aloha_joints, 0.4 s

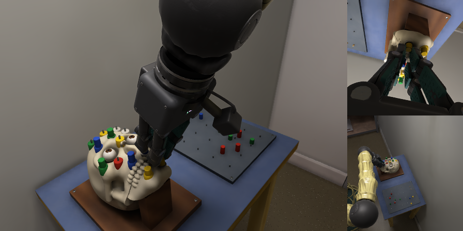R joints 135 19 72 130 -84 -65 97, 511 108 167, 42 9 -91, -21 98 0, 10. Torso joints 461. Camera 240 244 414, 71 -46 -54, -57 -82 -5
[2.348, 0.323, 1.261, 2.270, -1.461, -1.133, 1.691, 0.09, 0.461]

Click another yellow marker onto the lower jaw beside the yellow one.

[2.349, 0.324, 1.260, 2.270, -1.461, -1.132, 1.691, 0.22, 0.461]
